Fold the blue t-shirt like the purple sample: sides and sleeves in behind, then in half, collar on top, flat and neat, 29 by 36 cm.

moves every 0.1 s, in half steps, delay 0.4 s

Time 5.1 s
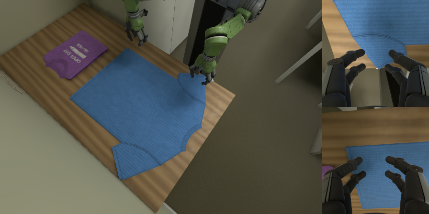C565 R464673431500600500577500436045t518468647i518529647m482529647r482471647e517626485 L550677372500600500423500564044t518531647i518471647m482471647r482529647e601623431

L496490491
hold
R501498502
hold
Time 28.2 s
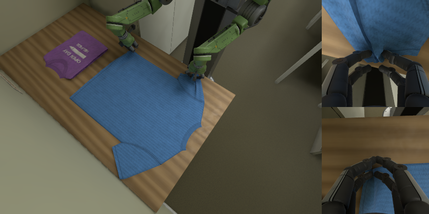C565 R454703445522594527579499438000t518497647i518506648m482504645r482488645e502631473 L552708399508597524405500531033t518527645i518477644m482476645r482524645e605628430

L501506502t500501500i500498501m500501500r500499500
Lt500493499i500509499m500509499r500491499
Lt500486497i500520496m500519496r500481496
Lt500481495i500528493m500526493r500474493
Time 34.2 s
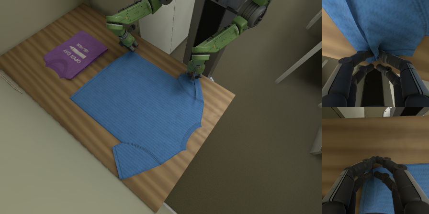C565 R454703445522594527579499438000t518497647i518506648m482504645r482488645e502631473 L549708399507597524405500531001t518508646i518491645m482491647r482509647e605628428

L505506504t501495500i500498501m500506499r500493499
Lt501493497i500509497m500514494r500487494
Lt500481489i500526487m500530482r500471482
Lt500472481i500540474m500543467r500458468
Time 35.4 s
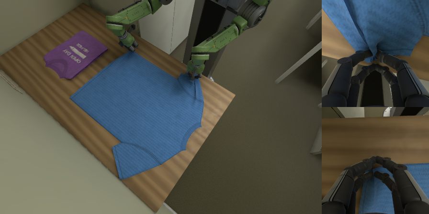C565 R454703445522594527579499438000t518497647i518506648m482504645r482488645e502631473 L549708399507597524405499531000t518503646i518488646m482496648r482505647e605628428

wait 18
L506498501
R503498500500500503500 L506490501502502496500
L503482500500504497500
L499474498500506500500t500475484i500535479m500537473r500463474
R502500499 L498468497498506501500t500481489i500527486m500530481r500471482
R502498499 L495464493497506502500t500485492i500521490m500524486r500477487
R499490498 L494462492496508501500
R498482497 L492460489496508501500
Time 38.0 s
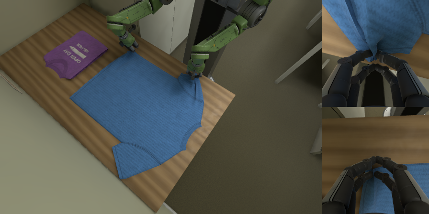C565 R454703445521594527579500438000t518497647i518506648m482504645r482488645e502631473 L550704399509597524406501533000t518504646i518488646m482496648r482505647e605627428

R495480493 L491462484498508501500r500476487
R494480492 L490462483498508501500
R491478491 L486464480497508502500
R493480490 L485464479497508502500
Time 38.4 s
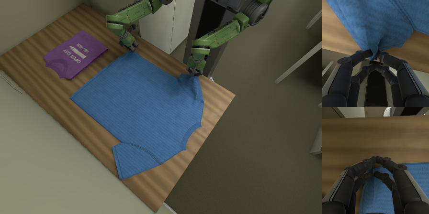C565 R454701445521594527579500438000t518497647i518506648m482504645r482488645e502630473 L548697397509597521408501538000t518504647i518488646m482496648r482506647e605625428

R492480489 L483466475497508502500
R492482489 L482468474497508500500
R489482488 L480470472497508500500
R490482485 L479470471497508502500
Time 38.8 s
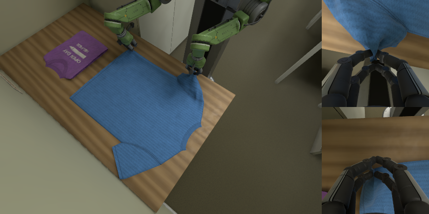C565 R452697443521594527579500438000t518497647i518506648m482504645r482488645e500628471 L545689393509598519410500544000t518504647i518488646m482496648r482506647e602623426

R488484484 L478472469497508502500t500485492
R490486485 L477476467497508502500
R487486485 L476478466497508502500
R486486483 L475480464497508502500
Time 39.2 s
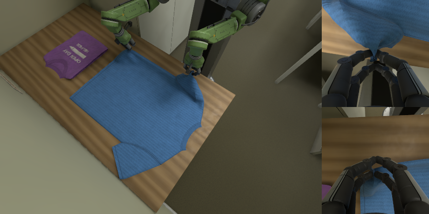C565 R450693440521594527579500438000t518497647i518506648m482504645r482488645e499627470 L542683388510598516412501548000t518504647i518488646m482496648r482506647e598622423

R487488482 L473480462497508502500
R488490484 L473482462498508501500
R487490482 L473486462498508501500
R486490483e489498491 L475488464498508501500e466484473
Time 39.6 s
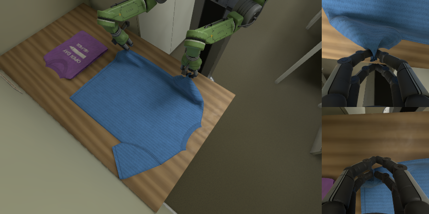C565 R447690436521594527579500438000t518497647i518506648m482504645r482488645e494625466 L536678379509599514416500554000t518504647i518488646m482496648r482506647e591621418

R492494489e489494491 L485494476
hold
R501498502
L502498503
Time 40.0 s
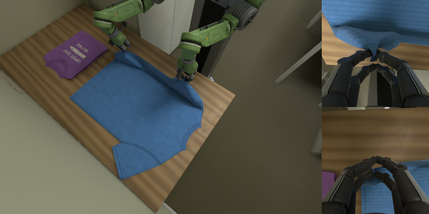C565 R444689433521594527579500438000t518497647i518506648m482504645r482488645e492624464 L531675372509599512419500558000t518504647i518488646m482496648r482506647e585620414

hold
hold
hold
hold
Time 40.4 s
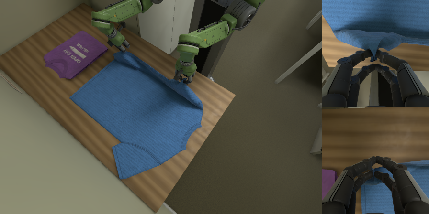C565 R444688432521594527579500438000t518497647i518506648m482504645r482488645e490623463 L529675370509599512419500559000t518504647i518488646m482496648r482506647e583618412

hold
hold
hold
hold
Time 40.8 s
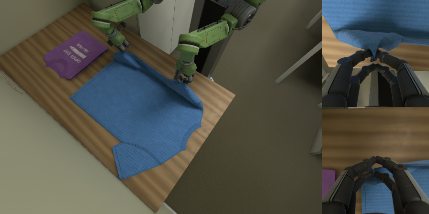C565 R443688432521594527579500438000t518497647i518506648m482504645r482488645e490623463 L529675370509599512419500559000t518504647i518488646m482496648r482506647e583618412

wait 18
R495498493 L487492485500504500500
R490496485 L472486468498508501500
R483496480 L467488457498508501500
R483498480 L470496458498508501500
R486500480 L471500459500508500500
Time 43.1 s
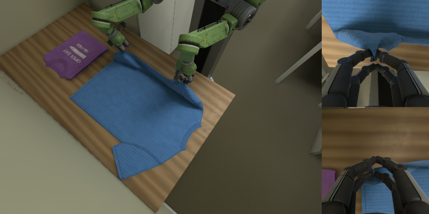C565 R443688431521594527579500438000t518497647i518506648m482504645r482488645e490623462 L528674369509599512420500560000t518504647i518488646m482496648r482506647e582618411

R487498482 L472502461498508501500
R487500482 L475506461498508501500t500482490i500526488m500528483r500472484
R487502482 L475508461498508501500t500479488i500530484m500532479r500468480
R487504482 L473510462498508501500t500477486i500533481m500536475r500464476
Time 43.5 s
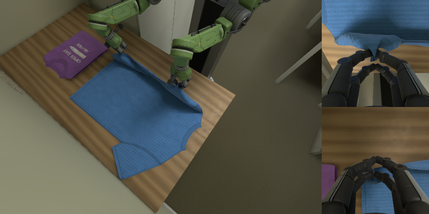C565 R440688427521594527579500438000t518497647i518506648m482504645r482488645e486622459 L521673359510599511424500565000t518504647i518488646m482496648r482506647e573617403

R487506485 L475514464500508500500t500474483i500537477m500539471r500461472
R487508485 L476518466500508500500t500471481i500540474m500542467r500458468
R488508484 L476518466500508500500t500470479i500541472m500543465r500457466
R490508485 L477520467500508500500
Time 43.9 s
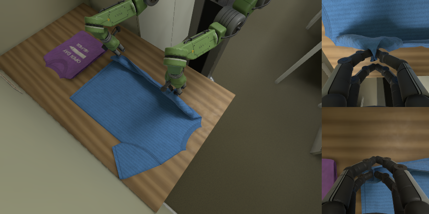C565 R437688423521594527579500438000t518497647i518506648m482504645r482488645e483621456 L516675352510599510427500568000t518504647i518488646m482496648r482505647e568617398

R491510487 L478522469500508500500
R491510487 L482524471500508500500
R490512490 L483526473500508500500
R492514489 L483528475500508500500
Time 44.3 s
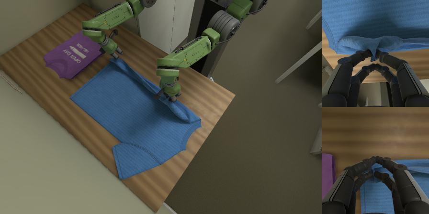C565 R434690419521594527579500438000t518497647i518506648m482504645r482488645e480621452 L511679344512599511431500573000t518504647i518488646m482496648r482505647e561617391

R493514490 L485530479502508499500
R494514492 L486530480502508499500
R495514493 L490530483500506500500
R497508495 L495518489498504501500
